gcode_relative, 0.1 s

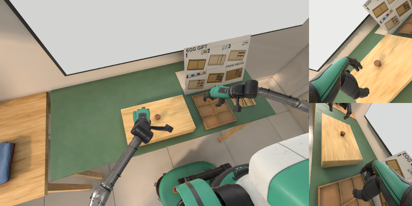R 453 -111 142, 1 0 -100, 70 71 0, 32, tips 15 14 124, 15 80 126, 6 43 74, -10 40 66, -21 39 59. L 436 259 166, 5 2 -100, -97 23 -4, 61, tips 15 -8 124, 23 -84 125, 7 -84 125, -10 -40 66, -21 -39 60. Base. Camera 158 303 909, 44 -14 -89, -28 -96 1

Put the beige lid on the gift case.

T1 G91 G1 X0.0 Y0.0 Z0.0 A0.0 B0.0 C0.0 S33.0
T2 G91 G1 X-6.3 Y15.0 Z4.5 A-0.4 B0.8 C-0.2 S60.6
